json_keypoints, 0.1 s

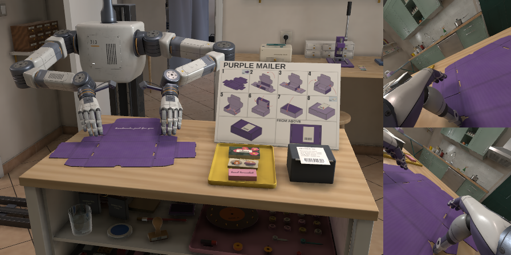R 616 168 33, 26 26 -93, 85 40 35, 96, tips 14 -12 123, 21 106 124, 4 106 125, -13 107 122, -28 104 102. L 573 401 34, 36 0 -93, -88 -33 -34, 96, tips 16 12 123, 21 -106 124, 4 -106 125, -13 -107 122, -28 -104 102. Base. Camera 1868 769 541, -92 -19 -34, -20 98 -1
{"right": {"points": [585.3, 137.6, 144.9, 567.2, 145.2, 13.1, 665.8, 191.4, 53.3], "thumb": [14.5, -11.9, 123.1], "index": [21.1, 105.7, 124.2], "middle": [4.0, 106.4, 125.3], "ring": [-12.5, 106.7, 121.6], "little": [-28.1, 104.4, 102.2]}, "left": {"points": [530.2, 401.3, 146.1, 521.9, 381.7, 14.5, 624.3, 419.9, 53.6], "thumb": [16.2, 12.1, 123.1], "index": [21.1, -105.7, 124.2], "middle": [4.0, -106.2, 125.3], "ring": [-12.6, -106.9, 121.5], "little": [-28.1, -104.4, 102.2]}, "base": [0.0, 0.0, 0.000]}

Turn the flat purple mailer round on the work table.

{"right": {"points": [549.5, 146.3, 143.9, 530.9, 153.5, 12.1, 629.5, 199.8, 51.8], "thumb": [14.9, -12.0, 123.1], "index": [21.1, 105.6, 124.3], "ring": [-12.6, 106.7, 121.6]}, "left": {"points": [524.5, 414.1, 144.0, 516.5, 394.9, 12.4, 618.8, 432.9, 51.7], "thumb": [15.0, 12.0, 123.1]}}
